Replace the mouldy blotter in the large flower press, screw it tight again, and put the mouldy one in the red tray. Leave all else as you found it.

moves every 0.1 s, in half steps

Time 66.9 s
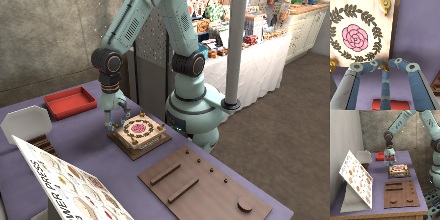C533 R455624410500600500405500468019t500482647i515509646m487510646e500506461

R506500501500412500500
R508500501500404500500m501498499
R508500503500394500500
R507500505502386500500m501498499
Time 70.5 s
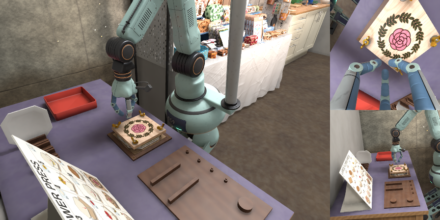C533 R464618423500600500433500426020t500482647i515509646m485509647e511500472

R531500526500612500500
R529500526500612498500
R527500524498612500500
R525500524500614500500
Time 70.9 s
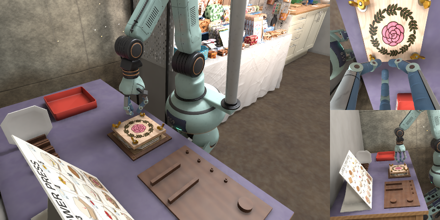C533 R471618428500600500400500500020t500482647i515509646m485509647e516498477

R523500521500612500500
R518500517500612500500
R515500512500612500500
R509500507498610500500
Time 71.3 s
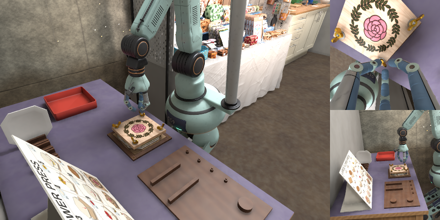C533 R475618432500600500426500567020t500482647i515509646m485509647e519498481

R505500505498578500500
R502500502500536500500
hold
hold
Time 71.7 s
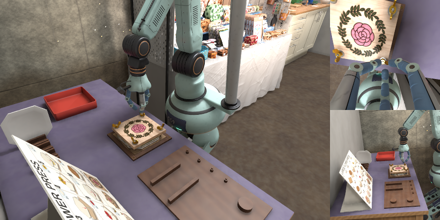C533 R476618432500600500464500593020t500482647i515509646m485509647e519497482

R500500500500500500500
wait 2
R500512500500506500500
R500524502500512500500
R500526502500514500500
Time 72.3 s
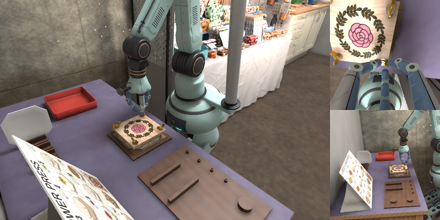C533 R476621433500600500468500595020t500482647i515509646m485509647e518498480

R500520502
R500512500500474500500
R499506496500442500500
R499502494500446500500
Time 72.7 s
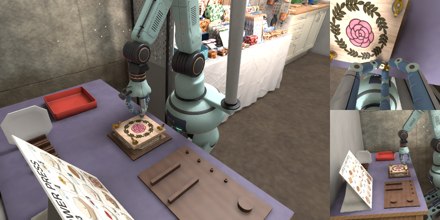C533 R476624432500600500453500588020t500482647i515509646m485509647e516498478

R499500496500464500500
R500500498500476500500
R500500498500480500500
R500500498500482500500
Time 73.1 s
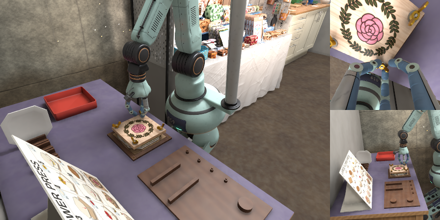C533 R475624432500600500434500575020t500482647i515509646m484509647e516498478

R498500498500482500500
R500500498500482500500m501499499
R500500498500482500500
R500500498500480500500t500499500
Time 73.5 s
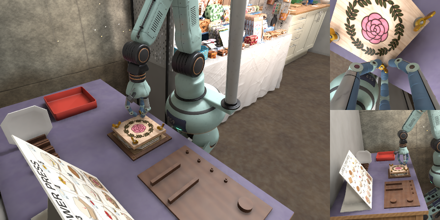C533 R475624431500600500425500566021t500482647i515509646m482509647e516498477

R500500498500480500500m503500499
R502500498500482500500m505500498
R502500498500482500500
R502500500500480500500m507500498
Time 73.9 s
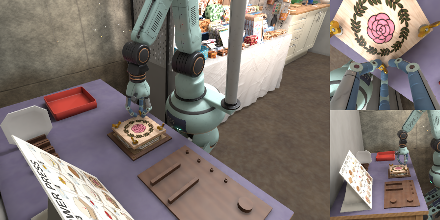C533 R475624431500600500416500555021t500482646i515509646m481509647e515498477

R502500500500480500500
R502500498500480500500m507500498
R502500498500482500500m507500498
R500500498500482500500m508499498
